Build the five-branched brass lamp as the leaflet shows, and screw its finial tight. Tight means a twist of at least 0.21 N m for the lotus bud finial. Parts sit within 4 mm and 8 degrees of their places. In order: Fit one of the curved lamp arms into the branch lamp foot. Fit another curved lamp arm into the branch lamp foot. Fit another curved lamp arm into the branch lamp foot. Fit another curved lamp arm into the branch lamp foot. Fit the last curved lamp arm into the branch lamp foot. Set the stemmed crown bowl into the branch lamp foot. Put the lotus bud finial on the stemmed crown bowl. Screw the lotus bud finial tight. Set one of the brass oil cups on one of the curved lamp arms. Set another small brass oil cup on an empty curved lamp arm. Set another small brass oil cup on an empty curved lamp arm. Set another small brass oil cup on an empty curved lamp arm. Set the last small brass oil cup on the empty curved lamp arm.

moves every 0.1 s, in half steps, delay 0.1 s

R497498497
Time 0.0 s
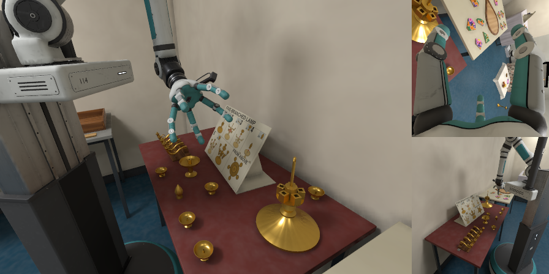C524 R495543372543552426419485443158t500410647i585472647m553573647r447573647l415472647e453411412

Ri502499499l498499499
Ri510497495l490497495
Ri519494489l481494489
Ri518494489l482494489
Ri516495489l484495489
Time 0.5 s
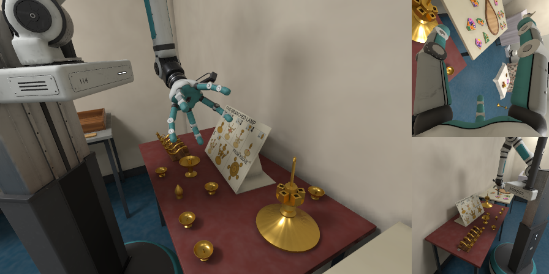C524 R495543372543552426419485443158t500410647i598468640m553573647r447573647l402468640e453411412

Ri512496491l488496491
hold
hold
R497496500
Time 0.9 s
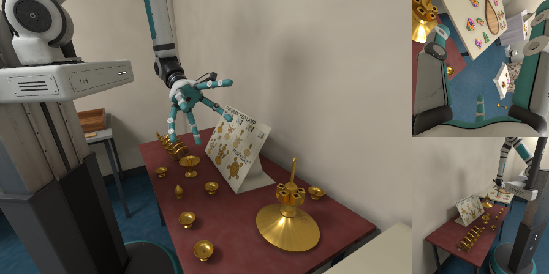C524 R495543372543552426419485443158t500410647i612463630m553573647r447573647l388463630e453411412

R498486504t500504500m498497500r502497500
R501474513t500507500m496494500r504494500
R505464533503496500500t500510500m494492500r506492500
R510462556504492502500t500510500m494492500r506492500
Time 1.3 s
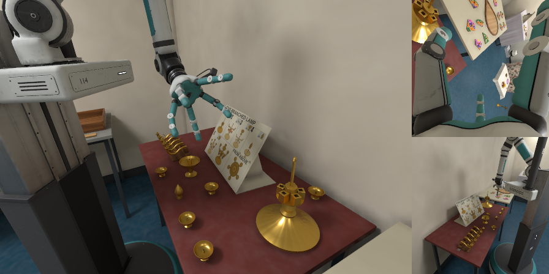C524 R496540375543552426420485442153t500416647i613463629m549568647r450568647l387463629e450408412

R509468581505486506500t500509500m494492500r506492500
R508480601510478508500t500507500m494492500r506492500
R503492613512472511500t500505500m494491500r506491500
R497504619512470511500t500505500m494491500r506491500
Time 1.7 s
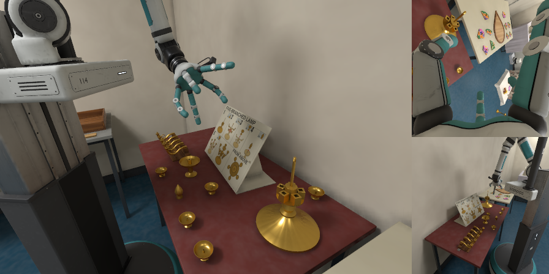C524 R498534395550558436429485431128t500427647i613463629m542558647r458558647l387463629e440402416

R488516618514468512500t500506500m494491500r506491500
R482526617512466513500t500507500m493491500r507491500
R475534612512466513500t500508500m493491500r507491500
R468542610512466513500t500508500m493491500r507491500
